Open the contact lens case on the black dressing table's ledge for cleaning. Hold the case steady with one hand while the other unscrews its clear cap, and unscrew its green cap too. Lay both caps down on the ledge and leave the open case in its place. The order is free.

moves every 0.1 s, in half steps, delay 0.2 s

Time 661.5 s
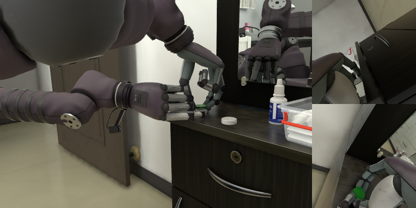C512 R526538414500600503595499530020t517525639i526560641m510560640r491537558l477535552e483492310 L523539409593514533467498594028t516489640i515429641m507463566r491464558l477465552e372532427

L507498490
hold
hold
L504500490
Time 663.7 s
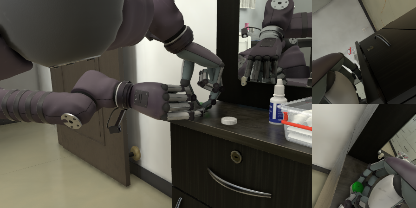C512 R526538414503600503594496535009t520537636i524573643m506548636r491537557l477535552e483492309 L524539409593514533467498594016t512484639i517442638m507463566r491464558l477465552e372532427

R489502506501504501500t496513495i490469490m500503502 Lt504474495i500516494
R490502505500504503500t497512496i493470491m501505503l500500501 Lt504475495i501515494
R490502505500502503500t497511496m501506503 Lt503476495i501515494
Rt497510497i494471491r500500501 Li501514494
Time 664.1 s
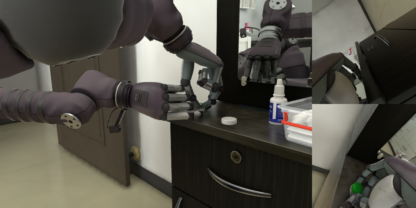C512 R526538414503600504594496533009t518535637i528571644m505547637r491537557l477536551e483492310 L523539409593514533467498594017t513484639i516442639m507463566r491464557l477465552e372532427

Rm501507504 Lt503477496
Rt498509497m501508504
Li502514495
L501498493t503477496
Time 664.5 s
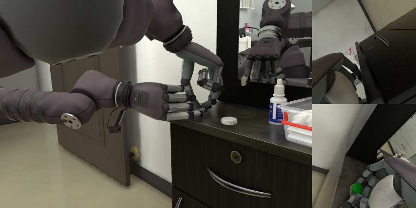C512 R526537414503600503595496531010t517535638i528571644m506548637r491537557l476536552e483492310 L523539409593514533467498594017t513484639i515441639m507463566r491464557l477465552e372532427

Rt498506498i494474491m501510505 Lt502480497i502510496
R490504505501500501500t498503499i494475492m501509505 Lt501483498i501509497
R492504503501502501500t498502500i494476493 Lt501485498i500507497
Rt498501500i495477494m501510505e502510504 L501500493t501486498i500506498
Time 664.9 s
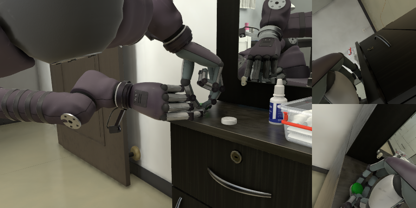C512 R526537414503600503595496531010t517535638i528571644m505548637r491537558l476536552e483492310 L523539408593514533467498594017t513484640i517441639m507463566r491464557l477465552e372532427

R492504503499502501500t498501500 Lt500487498
R493504505499504501500i495478494 Li500506498
Rt498500500 L500498494t500488498i500505498
Rt499500500i495479494 Lt500488499
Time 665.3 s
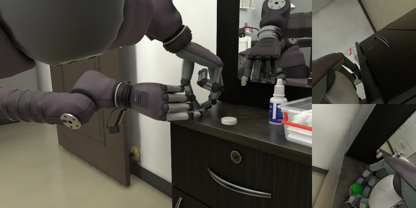C512 R526537414503600504595496530011t517534638i528570644m505548637r491537558l476536552e483492310 L523539408593514533467498594018t513485640i516440639m507463566r491464557l477465552e372532427

Lt500489499
R499498499500500500500 L499498499500500500500
hold
hold
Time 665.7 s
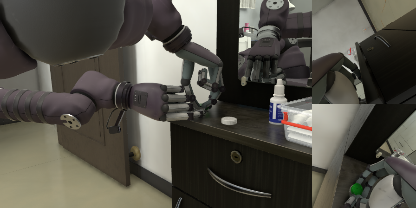C512 R526537414503600503596496528011t516533638i528570644m505548637r491537558l476536552e483492311 L523540409593514533467498594019t513485640i515440639m507463566r491464557l477465552e372532427

Rt500502499
Lt500490499i501507498
Rt501503499
hold
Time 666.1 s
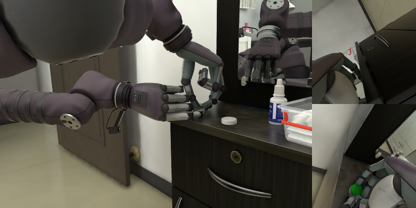C512 R527537414503600503596496528012t516532639i528568644m506548637r491537558l476536552e483492311 L523540409593514533467498594018t512484640i515438640m507463566r491464557l477465552e371532427

L499498499
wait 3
Rt502502499 Li501507498
hold
hold
Rt502503500
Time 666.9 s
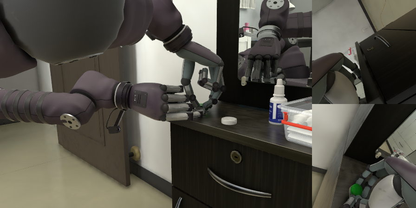C512 R527537414503600503596496528012t517531638i528568644m506548637r491537558l476536552e483492311 L523540409593514533467498594018t512483640i516438640m507463566r491464557l477465552e371532427

hold
hold
Lt500491499
hold
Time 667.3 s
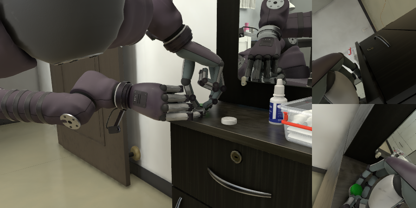C512 R527537414503600503596496528012t517531639i528568644m506548637r491537558l476536552e483492311 L523540409593514533467498594018t512483640i516438640m507463566r491464557l477465552e371532427

hold
hold
hold
hold
hold
hold
hold
hold
hold
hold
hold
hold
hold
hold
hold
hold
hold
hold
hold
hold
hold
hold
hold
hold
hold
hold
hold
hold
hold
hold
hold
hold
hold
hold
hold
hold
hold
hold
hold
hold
Rt502504499
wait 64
Lt500494500i500504499
Lt500499500i500501500
Lt500502500i500498500
Lt500503500i500496500
Lt500507500i500491500m500501502r500501502l500501502
Lt502518499i500480500m500501507r500502506l500502505
Lt502519498m500503509r500503509l501503507
Lt502510499i499489500m500502509r500503508l500502507
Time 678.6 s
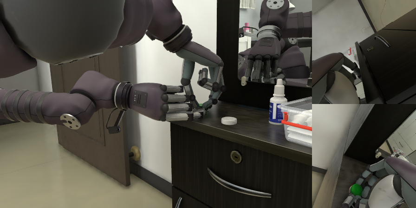C512 R526537414503600503596496528013t517530639i528568644m506548637r491537558l476536552e483492311 L523540409593514533467498594028t513490640i516431640m507463567r491464558l478465553e372532427

Lt501500500m500501507r500502506
Lt500496501r500501504l500500503
Lm499499503
hold
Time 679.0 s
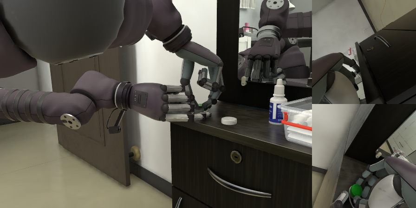C512 R526537414503600503596496528013t518530639i528568644m506548637r491537558l476536552e483492311 L523540409593514533467498594047t515503639i515416640m507466578r491468568l478468561e372532427

Lt500499500
hold
Rt501503499i497489497m500506503
Rt500501500i499498500m500501501
Rt500498500i500502500m500502500
Rt500496500i500504499m500505500
Rt499491500i499506498m500512501r500499502l500499502
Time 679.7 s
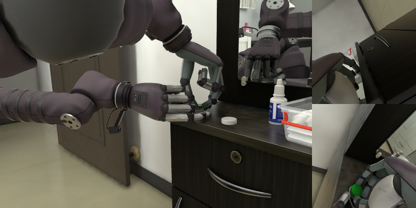C512 R526537414503600503596496528014t518529639i528569644m505548637r491537558l476536552e483492311 L523540409593514533467498594045t515501640i515416640m506465580r491468570l478468562e372532427

Rt498486500i497504497m501520503r500498506l501497506
Rt498491500i497499498m501515503r500498506l501496507
R497496500t498494500i497495498m501508502r500499507l501497507
Ri499495499r500498506l500499505
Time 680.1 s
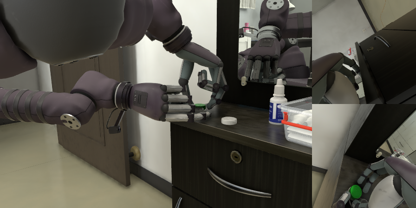C512 R526538414503600503596496528038t516517639i525574641m506566639r491535563l477533557e483492311 L523540409593514533467498594045t515501640i515416640m506465580r491468570l478468562e372532427

Rt499500501i499496500m500500501r500498505
Rt500501500r500498503l500500502
R499494501t500501500
R500492500r500500501
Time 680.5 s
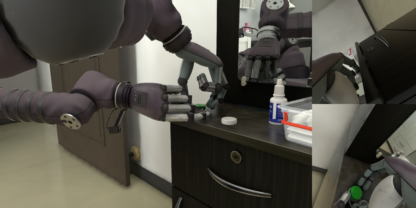C512 R526538414503600503596496528037t515516640i524568641m507568640r491532569l477532562e483492311 L523540409593514533467498594045t515501640i515416640m506465580r491468570l478468562e372532427

R499490499
R499490499
hold
hold
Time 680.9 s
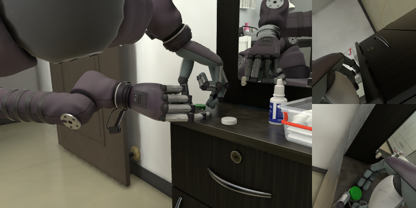C512 R526537414503600503596496528036t515517639i524568641m507568641r491532570l478532563e482492311 L523540409593514533467498594045t515501640i515416640m506465580r491468570l478468562e372532427

hold
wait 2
L499496501500502500500t500499500i500502500
Rm500499500 L496496504499504499500t500495500i500506500m501500498r500500499l500500499
R497498503500498500500 L495496509499508499500t500499500i500502500m501500500r500500501l500501500
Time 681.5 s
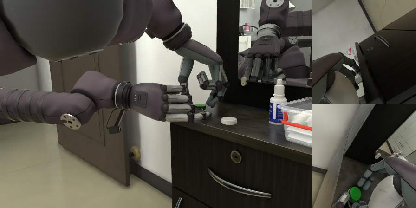C512 R526536414503600503596496528036t515517639i524568641m507568641r491532570l478532563e482491311 L523540409593514533467498594045t515501640i515416640m506465580r491468570l478468562e372532427

R496498504500494500500 L495496512499510499500t500495500i500506499m500500498r500499499l500500499
R495500509500490500500 L494494513t500501500i500498500m500500501r500500501l500500501
R493500510500486500500 L495494512500508500500
R495500512501488501500
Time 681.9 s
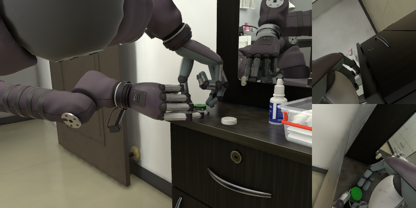C512 R526536415503600503596497529036t515517639i524568641m506567641r491532570l478532563e482492312 L523540410595514529471499596039t515497640i515421640m507465578r491468569l478468562e371527429

R495500509501490501500
R497500506
R499502501501496499500
R499504499
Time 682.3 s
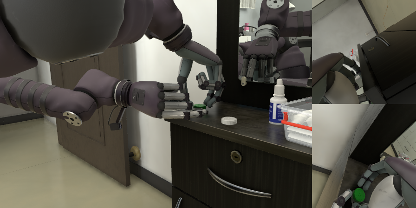C512 R525537417502600503593497536036t515517639i524568641m506567641r491532570l478532563e483492311 L522539411596514526474499596042t515499640i515418640m507465580r491468570l478468563e371520430

R499504499
R497502500
hold
hold
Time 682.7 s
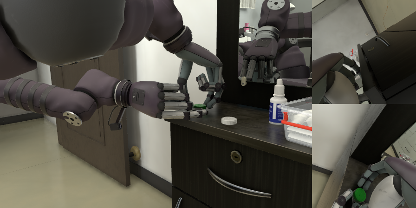C512 R526538417502600504593496537036t515517639i524568641m506567641r491532570l478532563e483492311 L522539411596514526474499596042t515499640i515418640m507465580r491468570l478468563e371520430

hold
R501498499
hold
R503496497
hold
Rt500505500i500494500m500495500
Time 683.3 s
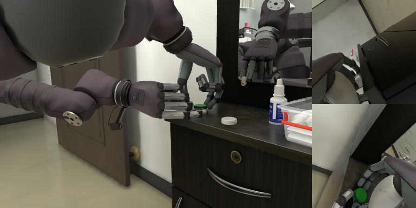C512 R526538417502600504593496537036t515517639i524568641m506567641r491532570l478532563e483493311 L522539411596514526474499596042t515499640i515418640m507465580r491468570l478468563e371520430

hold
Ri500494500m500495500
Rt499500500i500498499m500499499
Rt500506499i499496498m500497498r500500499l500500499
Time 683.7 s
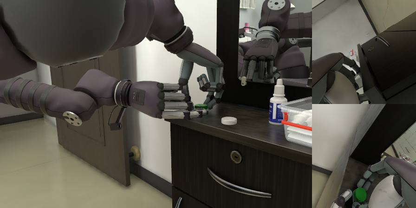C512 R526538416502600504593496537031t515518640i524563641m507564641r491532570l478532563e483492311 L522539411596514526474499596042t515499640i515418640m507465580r491468570l478468563e371520430

Rt501507498m500497498r500500498l500500498
Rt501509499i499495499m500495499r500500497l500500497
Rt501509499m500495499r500501497
Rt500510499i500494499m499494499r500501497l500501498
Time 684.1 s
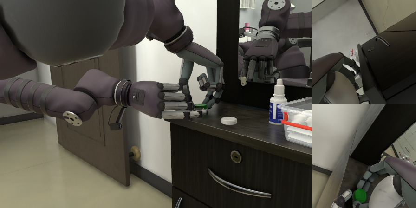C512 R526538416502600504593496537025t515522639i523560640m507562640r491532569l478532562e483492311 L522539411596514526474499596042t515499640i515418640m507465580r491468570l478468563e371520430

Rt500512498i500493498m499493498l500501498
Rt500513497i499492498m500492497r500500498
Rt501515497m500491497
hold
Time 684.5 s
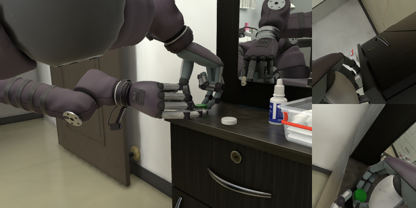C512 R526538416502600504593496537023t515522639i524559640m506561641r491533565l478533559e483492311 L522539411596514526474499596042t515499640i515418640m507465580r491468570l478468563e371520430

Rt501517496i499492497m500490496r500500499l500500499
hold
Rt501519495i498491496m500489495r500501499
Rt501520495i498491497
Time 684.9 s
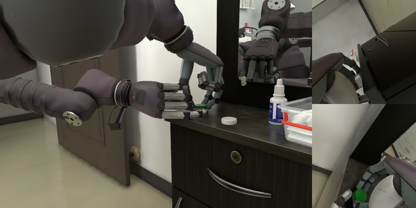C512 R526538416502600504593496537022t515523639i524558640m507561641r491533564l478533557e483492311 L522539411596514526474499596042t515499640i515418640m507465580r491468570l478468563e371520430

Rt501521494m499488495
Rt501522494i498490496
Rt501523494i498489496m499487495
Rr500500499l500501499
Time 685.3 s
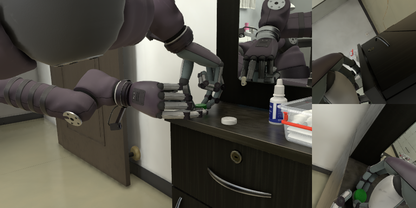C512 R526538416502600504593497537022t515523639i524558640m507561640r491534563l478533557e483492311 L522539411596514526474499596042t515499640i515418640m507465580r491468570l478468563e371520430

Rt502525493m500486494 Lt500495500i500505500
Ri498488496l500501498 L497498500
Rt502527492i497488495m499485493r500500499 Li500505500
Li500505500
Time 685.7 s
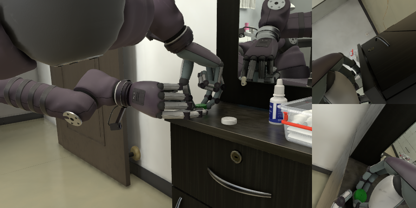C512 R526538416502600504593496537021t515523639i524558640m507561640r491534562l478534556e483492311 L522539411596514526474499596039t515496640i515420640m507465580r491468570l478468563e371520430

Rt502529491i497487495m499484493r500501499 Li500505500
Rr500501499 Lt500499500i500500501
Rt502530490i498486494m500484493r500501499l500500499 Lt500497500i500499500
Rt502531489m500483492r500500499 Lt500496500
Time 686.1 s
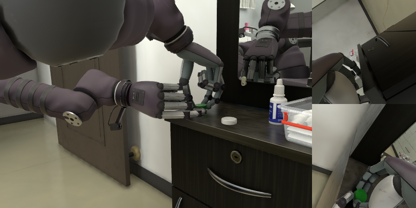C512 R526538416502600504593496537021t515523639i523557640m506560640r491535561l478534555e483492311 L522539411596514526474499597033t515493640i515425641m507465580r491468570l478468563e371520430

Lt500496500
Rt502533489i497485494m499482492r500500499
Lt500498500
Rt502535488i496484493m499481491r500501499l500501499
hold
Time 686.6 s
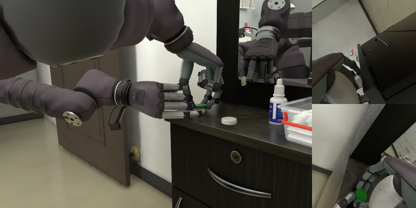C512 R526538416502600504593496537021t515524639i524557640m506561640r491535560l478534554e483492311 L522539411596514526474499596030t515489640i515423641m507465580r491468570l478468563e371520430

Rt503536486i497483492m500480490r500501499 Lt500501500i500503500
Lt501495499i501509498m500500498r500499498l500500498
Rt503538485i497482492m499479490r500500499l499500499 Lt501488499i501516497m500500496r500500496l500500497
Lt501485498i501518496r500500496l500500497
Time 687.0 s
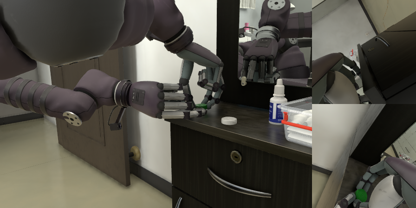C512 R526538416502600504593496537020t515524639i523557640m506561640r491536559l478535553e483492311 L522539411596514526474499596029t515488640i515424641m507465580r491468570l478468563e371520430

Lt501486498i501516496m500500496r500500496l500500497
Lt501483497i502518495m500500496r500499496l500499497
Rt502540483i496480491m501477488 Lt501484497i502519495m500500496l500499497
Rt501541483i496478490m501476488 Lm500500496r500499497l500499497
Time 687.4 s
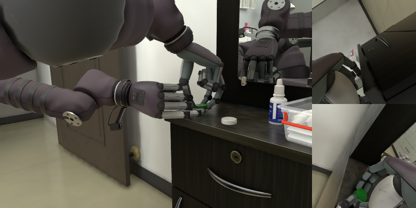C512 R526538417502600504593496537019t517525639i524558640m504560640r491536558l477535552e483493311 L522539411596514526474499597021t515483639i515429640m507465575r491468565l478468559e371520430

Rt500541482m501476487 Li501518496m500500496r500499497l500499497
Rt500542482i495478490l500500501 Lt500484497m500500496r500499497
Rt500543481m498475487r500500501 Lm500499497r500499497l499499497
Rt500544480i493478489 Lm500499498r500499498
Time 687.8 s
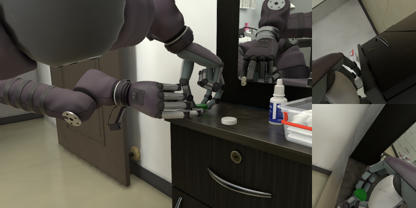C512 R526538416502600504593496536019t518525639i526557640m508561640r491536558l477535552e483493311 L522539411595514526474499596021t516483639i515430640m507465569r491466561l478467555e371521431

Rt500545479i493477489m498474486 Lm500498498r500498498l499499498
Rm506473485 Lt501483497i502518495l500499499
Ri496477489m507472484r500500499 Lt501482496i502517495
Rt499543479i497476488m507472483 Ll500499500
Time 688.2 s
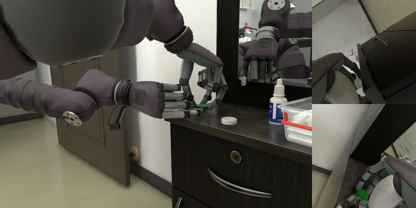C512 R526538416502600504593496536015t518528638i523556640m497559640r491536559l477535553e483492311 L522539411595514527473499596018t515481639i515434640m507463566r491464558l477465552e371520430

Lt500481496i501517495
Rt500543478i495484492m499471484l500500499 L497496497i500512496
Rt508532483i495487495m499478491 L499500510t501490498i501515495
Rt508533481i495488495m499477490 L499500510500498500500
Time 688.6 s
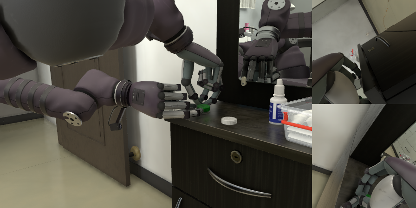C512 R526538417502600504593496537000t513546633i523542634m506550635r491536558l477535553e483493311 L522539410596513526474499597005t515471637i516440639m507462566r491464558l477464552e371520430

Rt507534479i495489495m499474488 Li502516495
Rt504523486i495487495m498475487 L499498510i502517494
Rt504515491i495487494
Ri495485492m499477486l500501500
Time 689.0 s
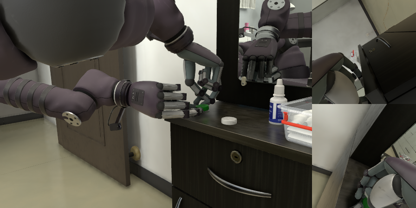C512 R526538417503600504593496537000t517565625i521536633m505545636r491536558l477535552e483493311 L522539410596514525474499597003t515469637i515439639m507462566r491464558l477464552e371520431

Rt502513493i496487492m498478487r500501498l500501498 Lt500495499i501511497
Rt501507497i498491494m498482489r500501497l500501498 Lt500499500i500502500
Rt500502501i499494495m498485491l500501498 Lt500502500i500498500
Rt499496504i501496496m498489493r499501497l500501498 Lt500504500i500497500
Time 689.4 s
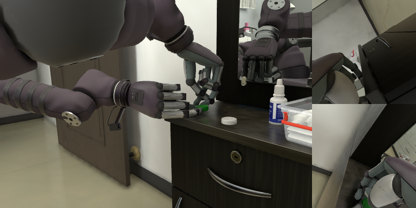C512 R526537417503600504593496537000t517565627i521535635m506544639r491537557l477536551e483493311 L522539410596514526474499597003t516468637i516439640m507462566r491464558l477464552e371520431

Rt498489508i504499498m498492495l500501498 Lt500513501i500493500m500501502r500501502l500501502
Rt499482511i505503500m500496497r500501498l500501498 Lt500526502i500481500m500501507r500502506l500502505
R499498499500500500500t498479510i505509504m502505503l500502499 L497498500500500500500t499525502i500479499m500503509r500504508l501504507
Rt498479508i504511504m502509505r500499504l500498504 L497496497t498523501i500481499m500502509r500503508l501503507
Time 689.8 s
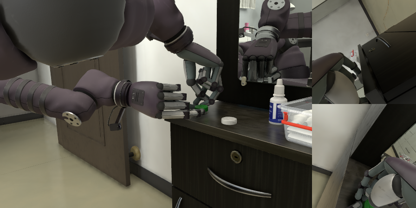C512 R526538417503600504593496537000t514562631i521534633m503539636r490537554l477537549e483493311 L522539410596514526474499597012t516473637i515430640m507463566r491464558l477464552e371520430

Rr500497508l501496508 Lt498515500i500497500m500501507r500502506l500501505
Rt496484505r500496511l501495510 Lt500504500i500505501r500500504l500500503
Rr501497510l501497508 Lt500499501i500507501m500500503
Rr500499507l500498505 Lt500497500
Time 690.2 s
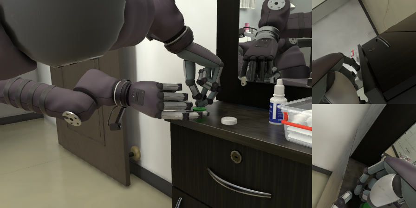C512 R526538417502600504593496537000t516551637i525544636m505540636r491535559l477535554e483493311 L522539410596514526474499597049t515502639i515411640m507465578r491468568l478468561e371520431

Ri502504502l500499503 Lt500498500l500500501
Rt495485504m500508504r500500502
Rt494484504l500500501 Li500501500
Ri502504501l500500501
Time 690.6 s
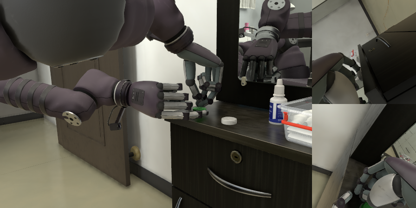C512 R526538417502600504593496537000t516551637i526545637m505540636r491533568l478532561e483493311 L522539410596514526474499597044t515499639i515416641m507465580r491468570l478468563e371520431

Rr500500501
Rt494484504m499508504l500500501
Ri503504502
hold
Rt494485504
hold
Rt495491502r500500499l500500499
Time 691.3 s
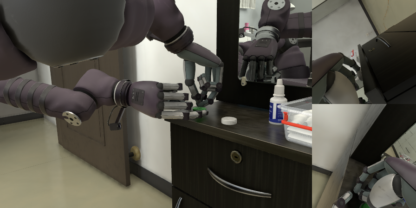C512 R526538417502600504593496537000t515545639i528548638m504542637r491533570l478532562e483493311 L522539410596514526474499597043t515499639i515417641m507465580r491468570l478468563e371520431

Ri499499500
Ri498499500
Ri497498501
Rm499507504
Rt495491501
Rt496490502
Rt496490501m499507503
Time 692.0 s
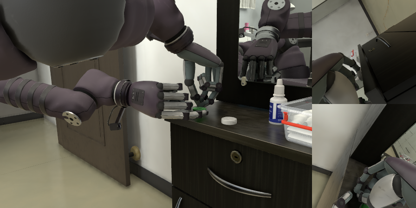C512 R526538417502600504593496537000t515544639i527548640m504542637r491533569l478532561e483493311 L522539410596514526474499597043t515499639i515417641m507465580r491468570l478468563e371520431

Rt496493501r500500499
Rt498500499i499498499m499501500r500500498l500500499
R497494500t501509497i498495498m500496498r500501497l500501497
R497488500t503515494i497493497m501492496r500500496 L497490500
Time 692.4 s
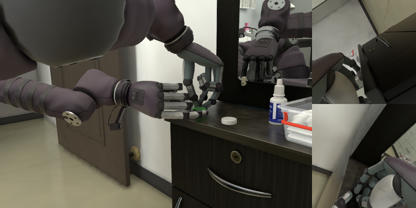C512 R526538417502600504593496537000t511535640i526547639m503549641r491533569l478532561e483493311 L522539410596514526474499597043t515499639i515417641m507465580r491468570l478468563e371520431

R497478500t502513495r500501496l500501497 L497484500
R499472499t501507498i499498500m501496498r500501497l500501497 L497478500
R499470499500504500500t500497501i500502501m501500500r500501497l500501497 L494478497
R498478493500516500500i500502501r500501497l500501497 L483484495
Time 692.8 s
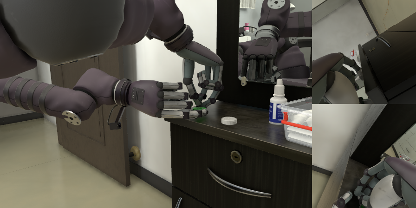C512 R526537417502600504593496537000t512541638i524542638m503547640r491533564l478533558e483492311 L522538410596514526474499597043t515499639i515417641m507465580r491468570l478468563e371519431

R495486490500532500500i500501501r500501498 L470490494
R496494486500542500500m500499500r500500501l500500501e498494526 L460496493
R496494486500548500500e497494530 L456496492
R496496483499548501500r500499502l500499502e497498533 L454498491
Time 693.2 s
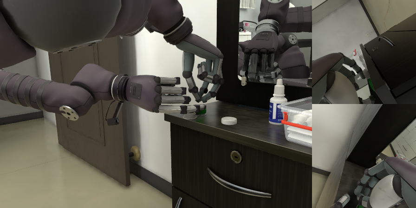C512 R526533416503600504596496527000t512538639i524544639m504548640r491535560l478534554e482489313 L520536410596514526474499597043t515499639i515417641m507465580r491468570l478468563e368520433

R495496485499548501500i499499500e496494534 L456496492
R495496485499548501500t500501501e496496537 L461496492
R496494483499550501500e496498537 L470496494
R495494485499550501500m501498499e495496538
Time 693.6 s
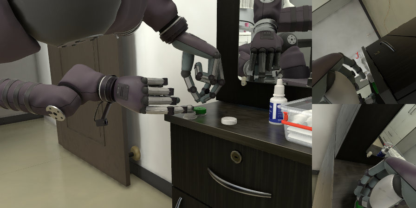C512 R526533414503600504600497504000t512538639i524544640m504547640r491534563l478533556e481488316 L513536409596514526474499597043t515499639i515417641m507465580r491468570l478468563e363525436

R495496485499548501500r500500501e490484537 L490498499
R495496485499546501500m501499500l500500501e488472535
R496496486500542500500t500500499i500500499r500499502l500500502e485464532
R496494486500536500500t500500499r500499503l500499502e486468528
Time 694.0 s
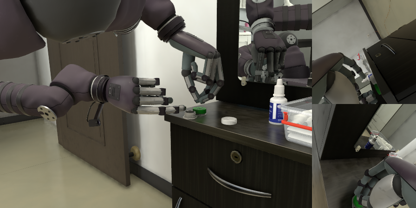C512 R525533411502600502597498474000t512538640i524544640m504547640r491534563l478533556e480486323 L510536408596514526474499597043t515499639i515417641m507465580r491468570l478468563e360528437

R497496489499530499500t500501500m500498499l500499502e487476523
Rt500502500i500499500r500500501l500500501e492486517
R497496497500510500500m500498499r500501499l500501499
Ri500499500r500501498
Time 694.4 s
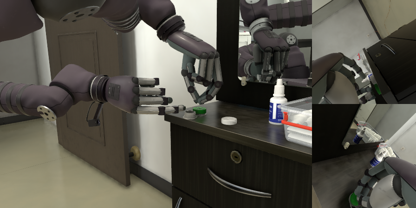C512 R525532409503600502589498455000t512538640i524544639m505547641r491533566l478532559e478481327 L510535408596514526474499597043t515499639i515417641m507465580r491468570l478468563e360528437

Rt500501500r500500499l500500499
Rl500499500
Rr500499501l500499501
Rt500501500i499500500r500500502
Rr500500502l500500501
